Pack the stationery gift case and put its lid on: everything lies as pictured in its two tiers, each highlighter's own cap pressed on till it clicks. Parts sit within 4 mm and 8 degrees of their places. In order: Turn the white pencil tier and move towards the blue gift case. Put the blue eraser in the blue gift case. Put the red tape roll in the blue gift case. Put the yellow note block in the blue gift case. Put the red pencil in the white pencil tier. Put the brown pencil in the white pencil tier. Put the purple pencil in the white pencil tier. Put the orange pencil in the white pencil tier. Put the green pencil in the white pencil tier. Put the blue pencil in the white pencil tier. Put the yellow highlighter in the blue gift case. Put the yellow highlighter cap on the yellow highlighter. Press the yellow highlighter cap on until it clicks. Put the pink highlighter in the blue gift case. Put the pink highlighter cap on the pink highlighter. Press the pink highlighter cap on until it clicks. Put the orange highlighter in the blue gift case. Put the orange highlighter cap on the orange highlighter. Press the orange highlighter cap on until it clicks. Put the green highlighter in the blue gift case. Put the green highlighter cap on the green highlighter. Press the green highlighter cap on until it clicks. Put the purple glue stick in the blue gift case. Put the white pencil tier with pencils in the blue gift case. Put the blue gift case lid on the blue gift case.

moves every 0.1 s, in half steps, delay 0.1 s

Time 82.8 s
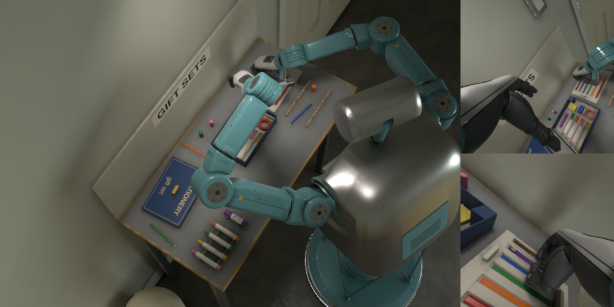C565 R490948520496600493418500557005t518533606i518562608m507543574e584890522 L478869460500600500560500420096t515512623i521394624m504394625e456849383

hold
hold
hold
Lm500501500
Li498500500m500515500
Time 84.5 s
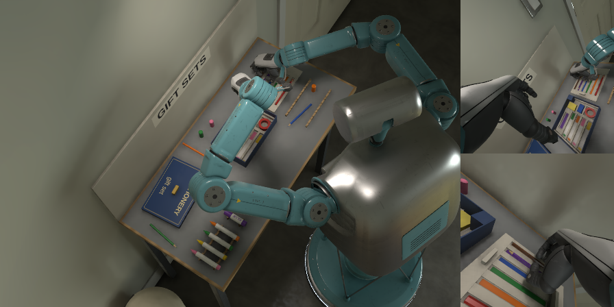C565 R490945520495600493418500557005t518532606i518561608m507543574e585888522 L476874459500600500554500416055t515501624i515406625m506457574e454852381

L458568494500530500500t500488487i501514483
L452578493500534500500t500488484i501511486
L450586493500540500500t500490487i501510493
L447590492500542500500t501488493i501510498e490564449
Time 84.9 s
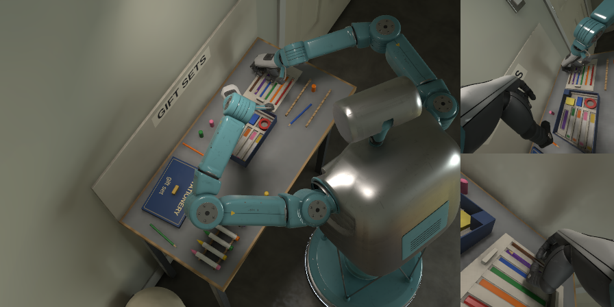C565 R490945520495600493418500557005t518532606i518561608m507543574e585888522 L467889458500600500533500406031t516486611i516423608m506457574e449865373

L444590492500540500500t501490497i501512500e496554455
L445590493500540500500t502489499i501505500e501546461
L445590493500542500500t501492500i501505500
L447590492500542500500
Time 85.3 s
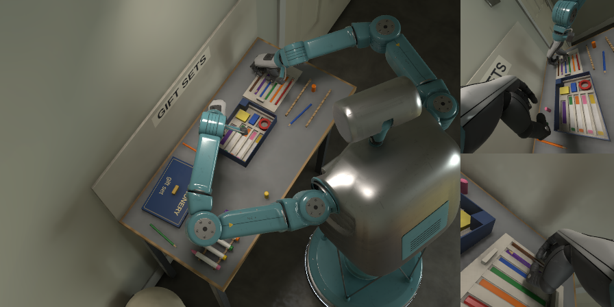C565 R490945520495600493418500557005t518532606i518561608m507543574e585888522 L454910456500600500499500400012t517473606i518434608m506457574e447879363

L447590492501542502500t500501500i500503500
L445590493501542502500t500501500
L444590492500542500500t500499500
L448586494500540500500t500496498i501505498m500500499
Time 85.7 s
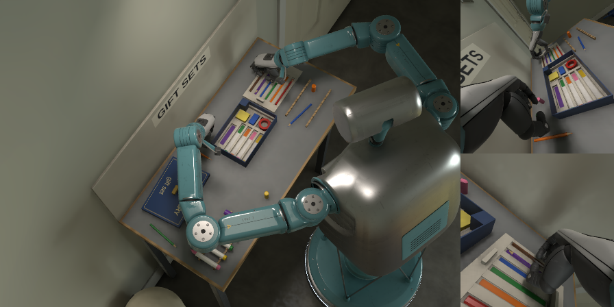C565 R490945520495600493418500557005t518532606i518561608m507543574e585888522 L444927455501600500473500404010t517472607i518436608m506457574e447884362

L453580495501536502500t500499500i500501500m500499500
L461566495501530502500t500496499i500504499m500499499
L471550496501524502500t500500501i499498501m500500501
L479532497499516503500e498504518
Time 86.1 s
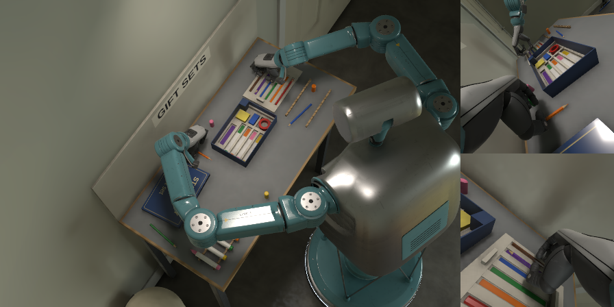C565 R490945520496600493418500557005t518532606i518561608m507543574e585888522 L434944453501600500449501414005t517468606i518439607m506456574e445891369

L487518499499508503500m500500501
L494506499500504500500i500499500
hold
hold
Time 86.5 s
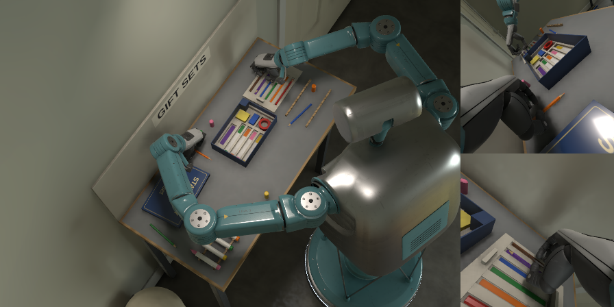C565 R490945520496600493418500557005t518532606i518561608m507543574e585888522 L432946453501600500445500416007t517469607i518437608m506456575e445891371

L501500502
hold
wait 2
L500510500
L498520501
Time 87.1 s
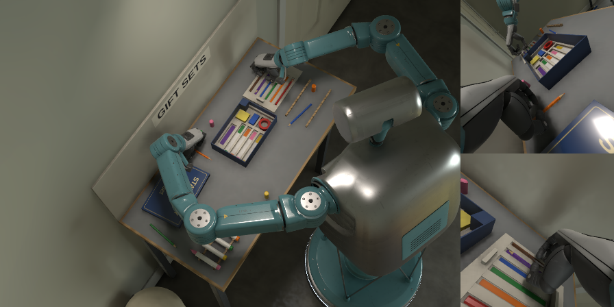C565 R490945520495600493418500557005t518532606i518561608m507543574e585888522 L432947453500600500445500416007t517469607i518437608m506456575e445891371

L498524501498500501500
L500520500
L499514498
L499508498
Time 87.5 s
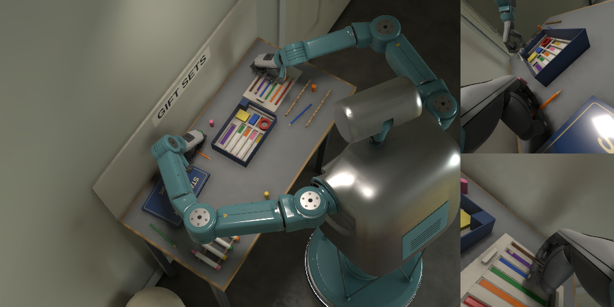C565 R490945520495600493418500557005t518532606i518561608m507543574e585888522 L432951454500600499445499416007t517469607i518437608m506456575e445892372

hold
L500502500
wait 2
Lt500497500i500502500
Lt500495500i500505500
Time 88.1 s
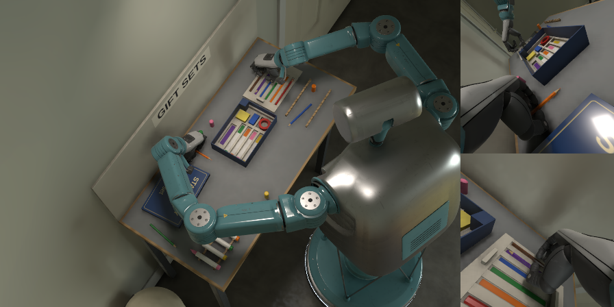C565 R490945520495600493418500557005t518532606i518561608m507543574e585888522 L432952453500600500445500416007t517469607i518437608m506456575e445893372

hold
Li500505500
Li500505500
Lt500499500i501505500
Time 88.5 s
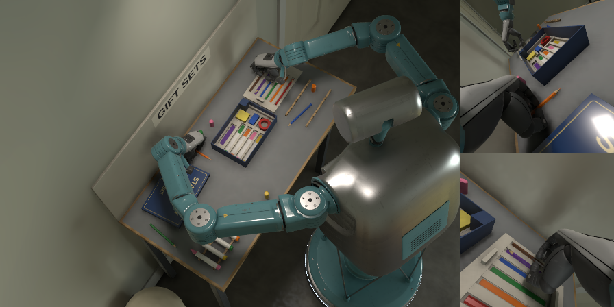C565 R490945520495600493418500557005t518532606i518561608m507543574e585888522 L432952453500600500445500416000t518464607i518442608m506456574e445893372

Lt500498500i501505500
Lt500497500i501505500
Lt500500499i499500500
Li500502499m500500499
R501498502 L500500500t500498498i500503498m500500497
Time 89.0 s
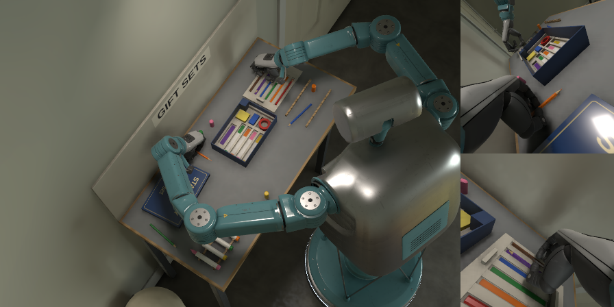C565 R490945520495600493418500557005t518532606i518561608m507543574e585888522 L432952453500600499445499416000t517463607i519446608m506456574e445893372

R510488508 L500494500t501498498
R521476517 L500486500t501497499i501503499m500500497
R535460527 L500478500m500500497
R549446537e553468518 L501472502m500500497
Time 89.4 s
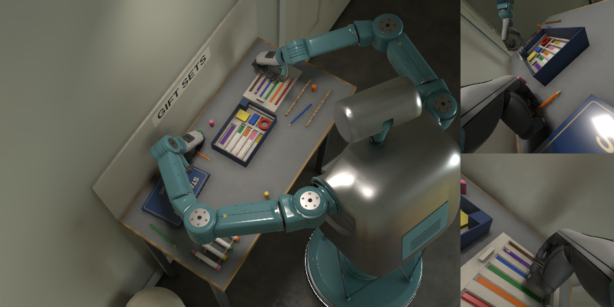C565 R493942523496600493418500557005t518532606i518561608m507543574e589886524 L432950453500600499445499416000t518463606i519447608m506456571e445892371

R563432547e565462519 L503458505500498500500t500496499i500503498m500500497
R574422554e576462517 L511446509500494500500i500504498m500500497
R576418557e577462511 L536444529501478502500
R573420555 L562450550500460500500m500500497
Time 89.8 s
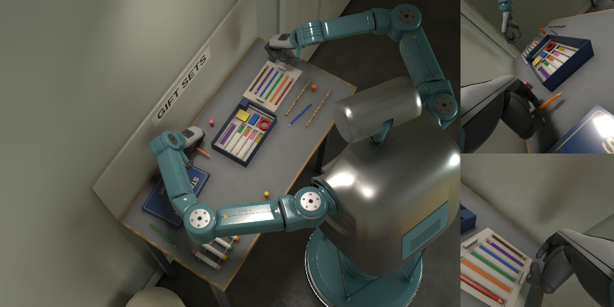C565 R507927533495600493418500557005t518532606i518561608m507543574e605878527 L433941455500600499449499414000t518463606i519447608m506456567e445889370

R563434547 L579464565500448500500
R548450536 L588476574502442499500e498472526
R529468522 L593486575502442499500e497468543
R515484512 L592490573502442499500
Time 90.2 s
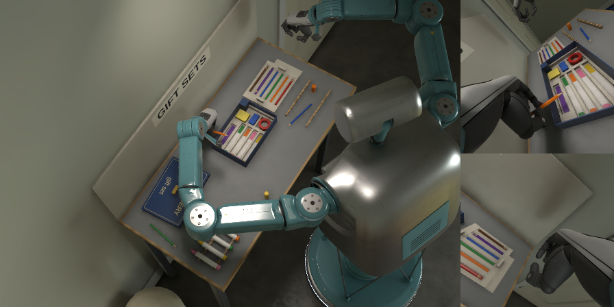C565 R519914542495600493418500557005t518532606i518561608m507543574e614875528 L450934469499600499484499401000t518463606i519447608m506456565e445883376

R506494506 L590496574502440499500
L591500576502438499500
L593504578502438499500e524476630
L593508578502438499500
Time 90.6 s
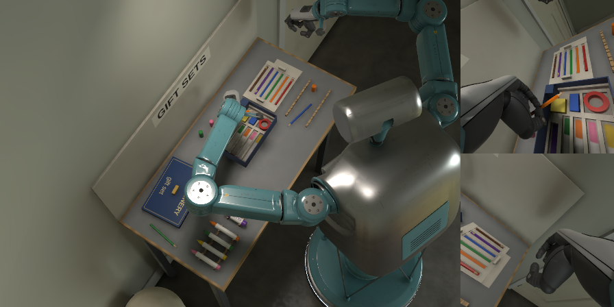C565 R520913543496600493418500557005t518532606i518561608m507543574e615874528 L467933483499600499521499402000t518463606i519447608m506456565e446880391

L593512578503438501500
L594520577502438499500
L589528573500442500500e589508638
L583536567500446500500e596516619
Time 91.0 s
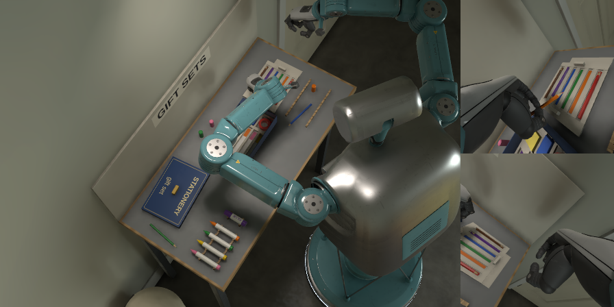C565 R520913543496600493418501557005t518532606i518561608m507543574e615874528 L487936499500600499561500421000t518463606i519447608m506456565e457878422

L566542552501458502500e586522589
L545542535503472501500
L524532518503486501500
L509522506500494500500
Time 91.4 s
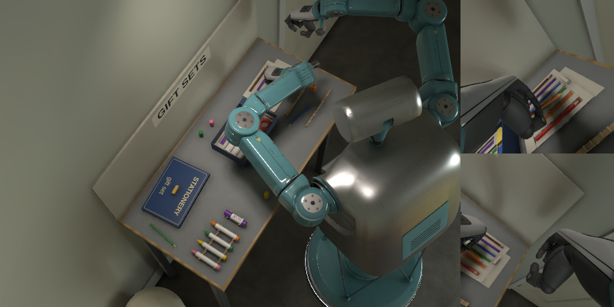C565 R520912543496600493418500557005t518532606i518561608m507543574e615874528 L501944510500600499583500444000t518463606i519447608m506456565e474882442

L501510502
L500504500
hold
hold
hold
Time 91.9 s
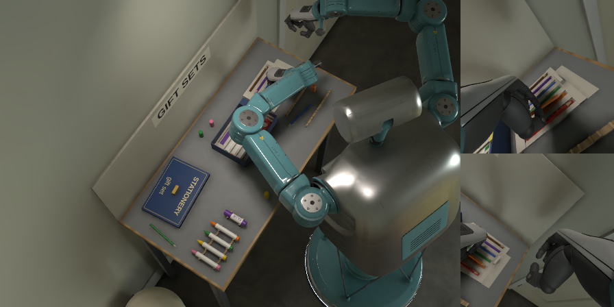C565 R520913543496600493418500557005t518532606i518561608m507543574e615874528 L502947511500600499584500446000t518463606i519447608m506456565e476884443

L500504500512502492500
L499508498522502486500
L498512497525502483500
L501510497524502486500
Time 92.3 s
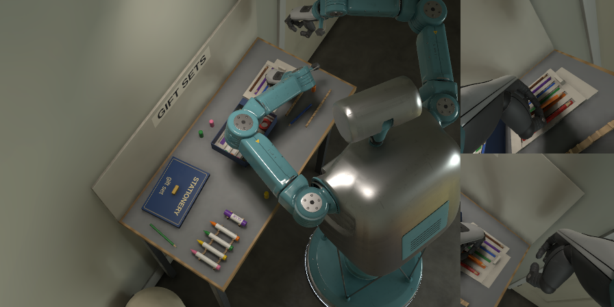C565 R520913543496600493418500557005t518532606i518561608m507543574e615874528 L502948511506599509584500445000t518463606i519447608m506456565e473886441

L502508499515502490500
L500506500
L500506500
hold
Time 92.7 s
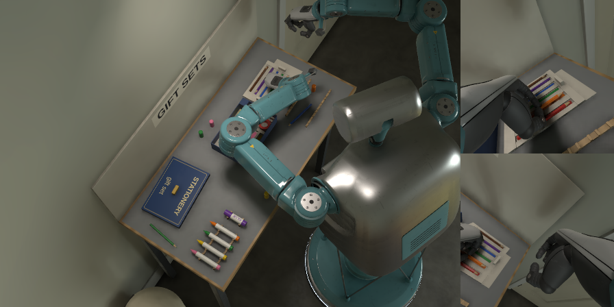C565 R520913543496600493418500557005t518532606i518561608m507543574e615874528 L503950511512598518583500444000t518463606i519447608m506456565e468889437

L500502500
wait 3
Lt500499499i500502498
Lt501500500i500501500
Lt500501500i500499500
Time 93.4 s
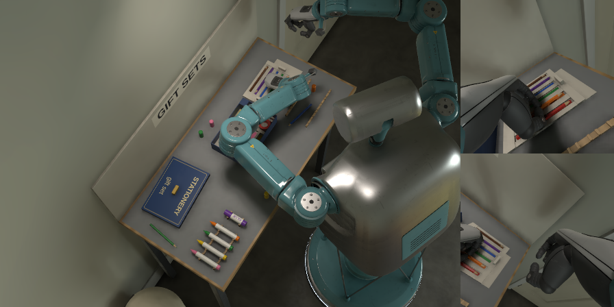C565 R520913543496600493418500557005t518532606i518561608m507543574e615874528 L503950511512598518583500444000t518463606i519447608m506456565e468889437

Lt500502500i500498500
Lt500503500i500497500
Lt500504500i499495500m500500501
Li499494500m500500505
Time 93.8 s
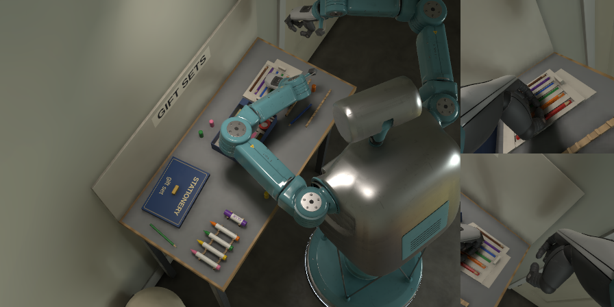C565 R520913543496600493418500557005t518532606i518561608m507543574e615874528 L503950511512598518583500444001t518466606i519444608m506456565e468889437

Lt500501500m500500506
Lm500500506
Lm500500505
L499490498m500500502
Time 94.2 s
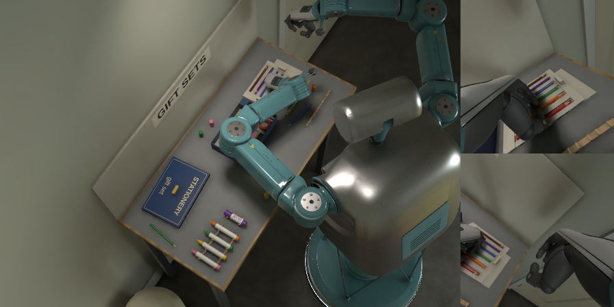C565 R520913543496600493418500557005t518532606i518561608m507543574e615874528 L503950511512598518583500444004t518467606i518439608m506457572e468889437

L498474497m500500502
L491458487500504500500e484470484
L477448469498512501500e468460463
L459448446497522502500e446462433
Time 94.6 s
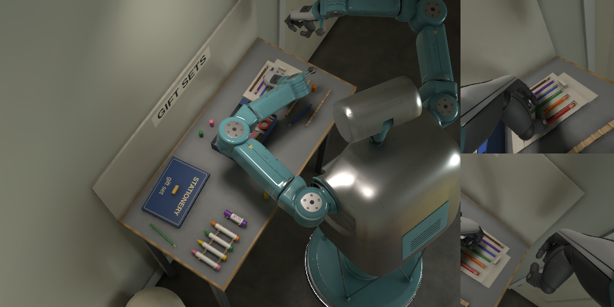C565 R520913543496600493418500557005t518532606i518561608m507543574e615874528 L501944509512598518582500442004t518467606i518439608m506457574e467886435

L442458421497530502500e429472401
L432472406497534502500e424482375
L428482399498538504500e432492358
L427488397496538505500e447496348
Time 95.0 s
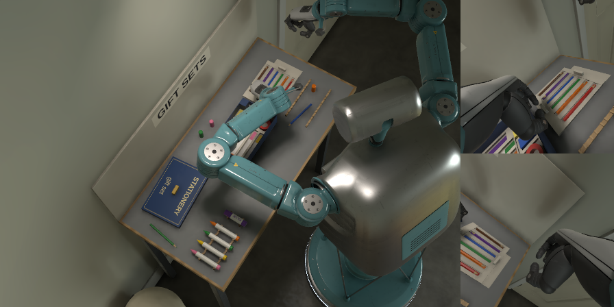C565 R520913543495600493418500557005t518532606i518561608m507543574e615875528 L487935489513598513564501423004t518467606i518439608m506457574e450879408

L426494396495538503500
L424500397495538503500
L424504397496538505500
L425504398498540504500
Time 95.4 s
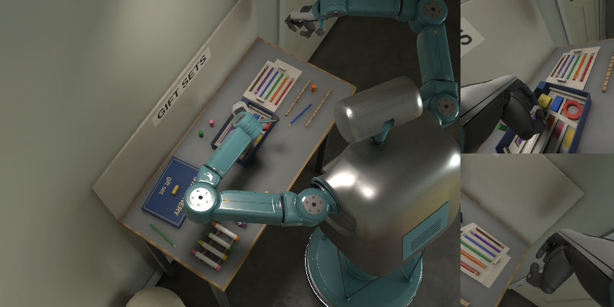C565 R520913543495600493418500557005t518532606i518561608m507543574e615874528 L471935467513599507541501409004t518467606i518439608m506457574e445882375

L426506396498540504500
L424508397497538507500
L424510397497538507500
L426512396499540506500
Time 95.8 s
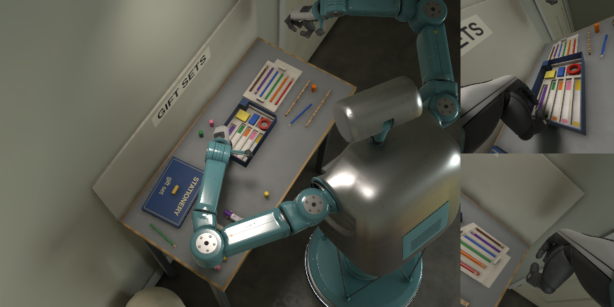C565 R520913543495600493418500557005t518532606i518561608m507543574e615874528 L458936448511599503517501402004t518467606i518439608m506457574e450886353

L426512396499540506500
L427514397499540506500e534518451
L427514397499540506500e527518465
L427516397499540506500e521514477
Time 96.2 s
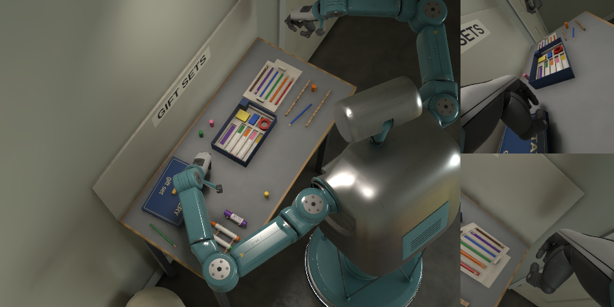C565 R520913543496600493418501557005t518532606i518561608m507543574e615875528 L440939423507600500486501401004t518467606i518439608m506457574e460891335

L429516396499540506500e512506489
L429516396499540506500e504502499
L427518397499540506500e494498509
L426518400500540507500e485496517
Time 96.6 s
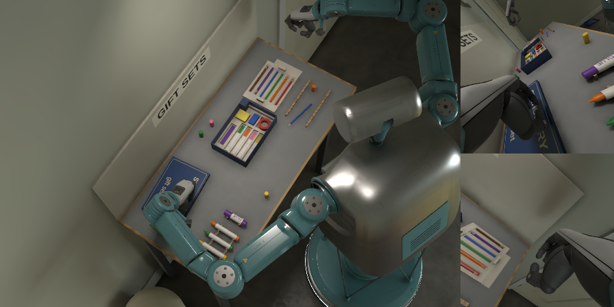C565 R520912543495600493418500557005t518532606i518561608m507543574e615874528 L424942401504600500459501409004t518467606i518439608m506457574e462892334

L430520402499540506500
L437518412501536504500
L449514431499528503500
L465510451498520504500
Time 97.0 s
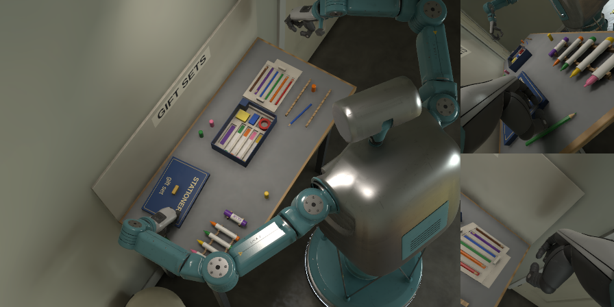C565 R520913543496600493418500557005t518532606i518561608m507543574e615874528 L411946383501600502438502421004t518467606i518439608m506457574e457891340

L480506473497512502500
L491504489
L496502498498502501500
L500500500
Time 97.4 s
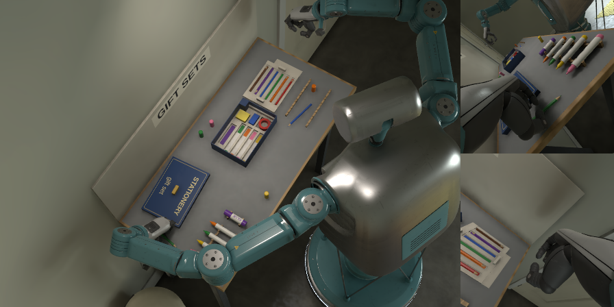C565 R520913543496600493418500557005t518532606i518561608m507543574e615874528 L408947379500600501434501425004t518467606i518439608m506457574e455890343

hold
hold
hold
L500510500t500502500i500498499
L500518500
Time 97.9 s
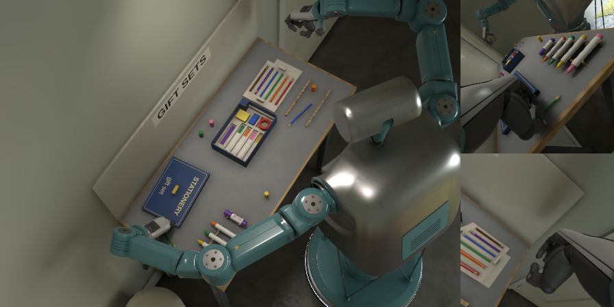C565 R520913543496600493418500557005t518532606i518561608m507543574e615874528 L409947379500600501434500425005t518467606i518439608m506457574e455890342

L500522500
L500518500498500501500i500499500
L500512500
L500508500
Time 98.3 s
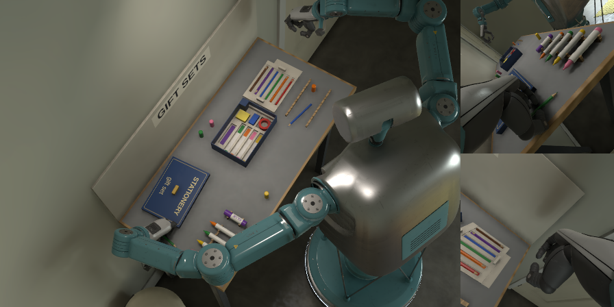C565 R520913543496600493418500557005t518532606i518561608m507543574e615874528 L409951379499600500434500425007t518469606i518437607m506457574e455891343

hold
hold
hold
Lt500495500i500505500
hold
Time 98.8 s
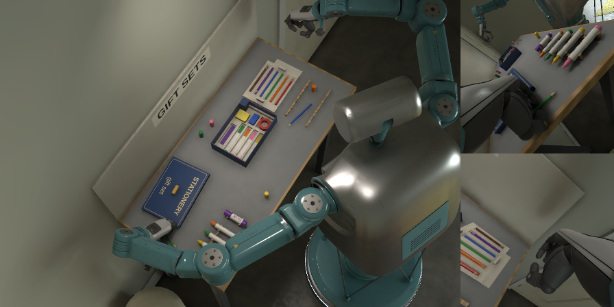C565 R520913543496600493418500557005t518532606i518561608m507543574e615874528 L409952379499600500434500425006t518468606i518438608m506457574e455891343

hold
Li501505500
Li501505500
Lt500499500
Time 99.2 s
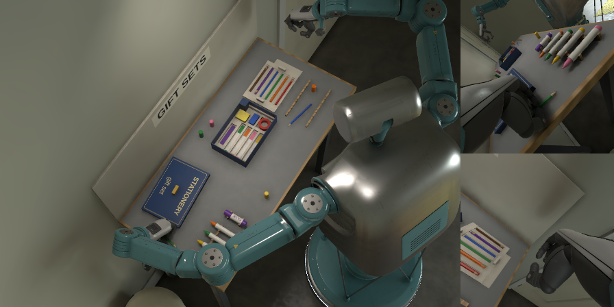C565 R520913543496600493418500557005t518532606i518561608m507543574e615874528 L409952379499600500434500425000t518464606i519443608m506457574e455891343

Lt500498500i500505500
Lt500497500
Lt500501499i500501499
Lt500499498i500502498m500500498
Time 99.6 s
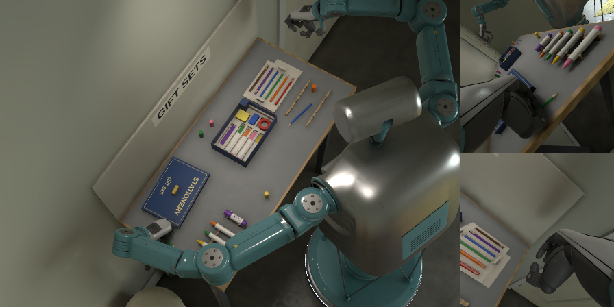C565 R520913543496600493418500557005t518532606i518561608m507543574e615874528 L409952379499600500434500425000t518463607i519446609m507457574e455891343

L500498500t501498498m500500497
L500490500t501496498i501504498m500500497
L500482500m500500497
L500478500t500497499m500500497
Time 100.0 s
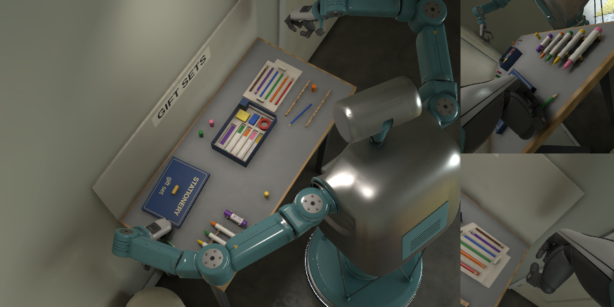C565 R520913543496600493418500557005t518532606i518561608m507543574e615874528 L409950379500600500434499425000t518463606i519447608m507457571e455891342

L504470507500498500500m500500497
L512460518499494498500m500500497
L525458538500486500500m500500497
L542462563500476500500
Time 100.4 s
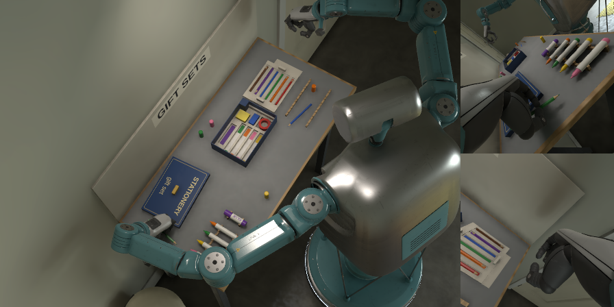C565 R520913543496600493418500557005t518532606i518561608m507543574e615874528 L410943382500600499436499423000t518463606i519447608m507456567e456890341

L556466585502470499500
L563472598502466499500m500499498e521512474
L569478603502464499500e516510484
L570484605502462499500e509504492
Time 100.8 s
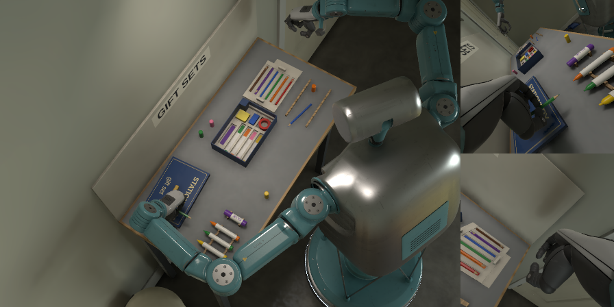C565 R520913543496600493418501557005t518532606i518561608m507543574e615875528 L422937399500600499455499411000t518463606i519447608m507456565e461892334

L570486605502462499500
L570490605502462499500
L570492605502462499500
L570494605502462499500
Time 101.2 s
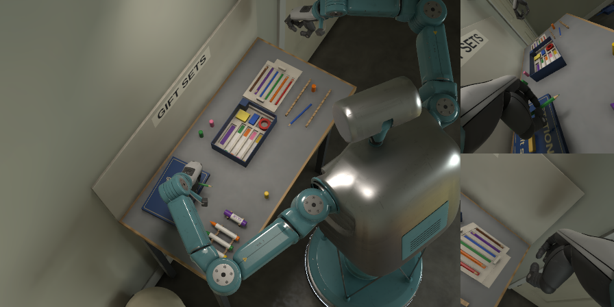C565 R520913543496600493418500557005t518532606i518561608m507543574e615875528 L437934421500600499481499402000t518463606i519447608m507455564e461891335

L570496605502462499500
L569496608503462501500e457478572
L571498607503462501500e453468589
L570498605502462499500
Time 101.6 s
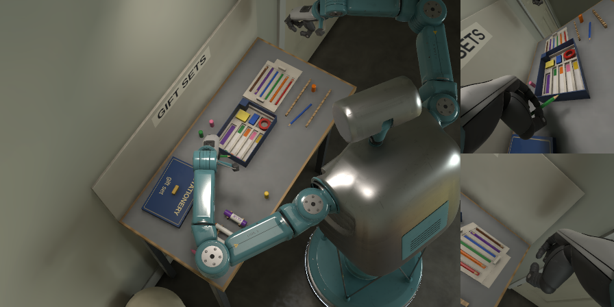C565 R520912543495600493418500557005t518532606i518561608m507543574e615874528 L453933446500600499512499401000t518463606i519447608m507455564e451886351

L567500604500460500500
L570502605502460499500
L570502605503460501500
L570504605502462499500
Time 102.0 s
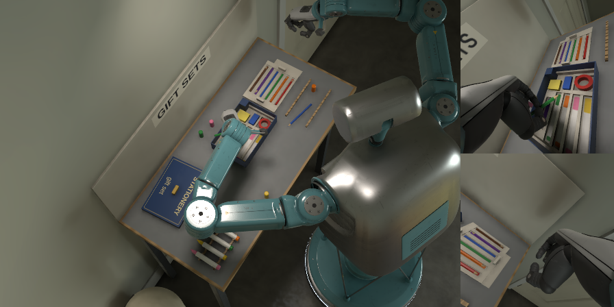C565 R520913543496600493418500557005t518532606i518561608m507543574e615874528 L468933468500600499539499408000t518463606i519447608m507455564e445879380

L570508605502462499500e524476662
L570510605502462499500
L570510605501462502500
L570516602500462500500
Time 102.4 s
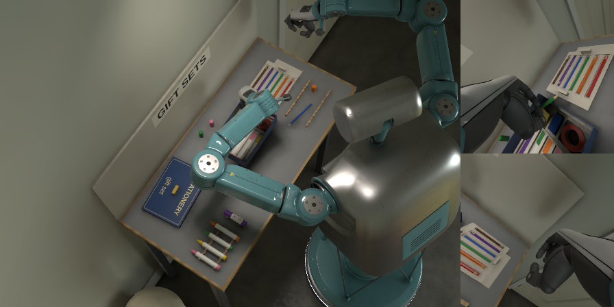C565 R520913543496600493418500557005t518532606i518561608m507543574e615874528 L482935491500600499563499422000t518463606i519447608m507455564e453877414

L569520601500464500500e581512629
L566524596503466501500e592514617
L555528583503470501500e589518594
L541534562501478502500
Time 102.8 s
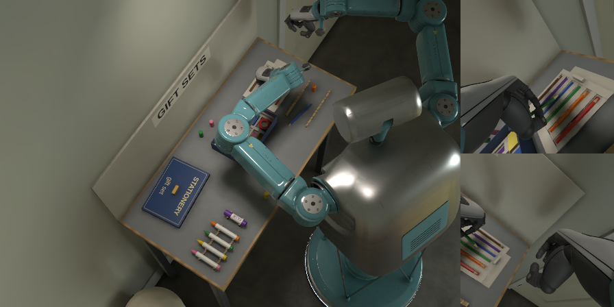C565 R520913543496600493418500557005t518532606i518561608m507543574e615874528 L496940511500600499580500441000t518463606i519447608m507455564e471880439

L525532538500486500500
L512524518
L503512505503498501500
L500504500
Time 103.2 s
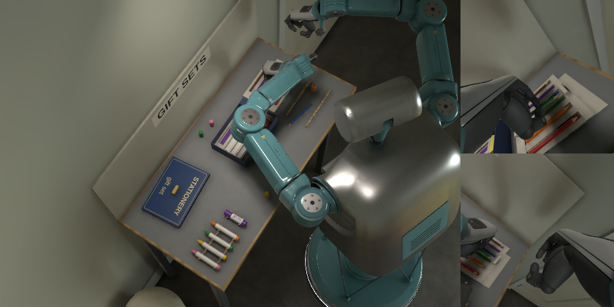C565 R520913543496600493418500557005t518532606i518561608m507543574e615874528 L499945516500600499584499446000t518463606i519447608m507455564e478883444

hold
hold
L497508499510502493500
L496516498520504487500
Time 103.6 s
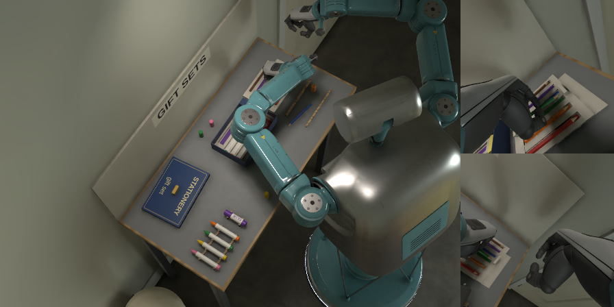C565 R520913543495600493418500557005t518532606i518561608m507543574e615874528 L499945516501600503584500446000t518463606i519447608m507455564e476884443

L496518498525504483500
L499516498523504485500
L499514498515504490500
L499512498
